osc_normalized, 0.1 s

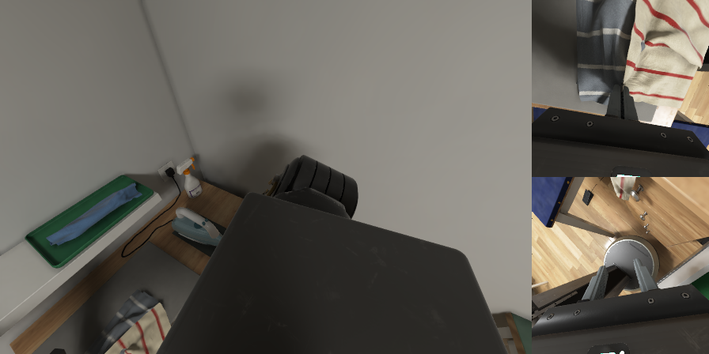R 193 -74 894, 6 44 -90, 72 -64 -26, 47. L 517 146 909, -3 -22 -98, -99 15 0, 2. Base. Head -70 45. Camera 78 -77 1635, 24 -66 -71, -94 -34 0

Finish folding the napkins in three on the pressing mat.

[0.082, 0.012, 0.036, -0.016, -0.017, 0.051, 0.16, 0.000, 0.000, 0.000, 0.000, 0.000, 0.000, 0.94, 0.000, 0.000, 0.000, 0.000, 0.000]
